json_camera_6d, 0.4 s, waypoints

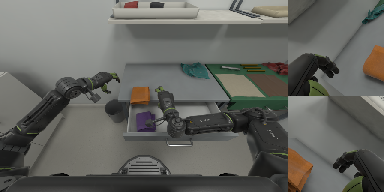R 84 11 560, -8 -3 100, -8 -100 -4, 72, tips 15 3 124, 24 90 125, 7 91 125, -10 40 66, -22 39 60. L -176 -57 555, 18 27 94, -52 84 -14, 66, tips 15 -7 124, 24 -87 125, 7 -87 125, -10 -40 66, -22 -39 59. Base. Head 0 50. Camera 1280, 0 -64 -77
{"right": {"position": [0.084, 0.011, 0.560], "rotation": [-0.993, 0.088, -0.079, -0.085, -0.996, -0.042], "gripper": 0.072, "thumb": [0.015, 0.003, 0.124], "index": [0.024, 0.090, 0.125], "middle": [0.007, 0.091, 0.125], "ring": [-0.010, 0.040, 0.066], "little": [-0.022, 0.039, 0.060]}, "left": {"position": [-0.176, -0.057, 0.555], "rotation": [0.832, 0.470, -0.294, -0.525, 0.839, -0.145], "gripper": 0.066, "thumb": [0.015, -0.007, 0.124], "index": [0.024, -0.087, 0.125], "middle": [0.007, -0.087, 0.125], "ring": [-0.010, -0.040, 0.066], "little": [-0.022, -0.039, 0.059]}, "base": [0.000, 0.000, 0.000], "head": [0.000, 0.870]}

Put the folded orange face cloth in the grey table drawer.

{"right": {"position": [0.059, 0.012, 0.565], "rotation": [-0.993, 0.088, -0.078, -0.084, -0.995, -0.045], "gripper": 0.074, "thumb": [0.015, 0.003, 0.124], "index": [0.024, 0.091, 0.125], "middle": [0.007, 0.090, 0.125], "ring": [-0.010, 0.040, 0.066], "little": [-0.021, 0.039, 0.060]}, "left": {"position": [-0.207, -0.047, 0.551], "rotation": [0.925, 0.297, -0.238, -0.339, 0.926, -0.164], "gripper": 0.070, "thumb": [0.015, -0.004, 0.124], "index": [0.024, -0.088, 0.125], "middle": [0.007, -0.088, 0.125], "ring": [-0.010, -0.040, 0.066], "little": [-0.021, -0.039, 0.059]}, "base": [0.000, 0.000, 0.000], "head": [0.000, 0.866]}
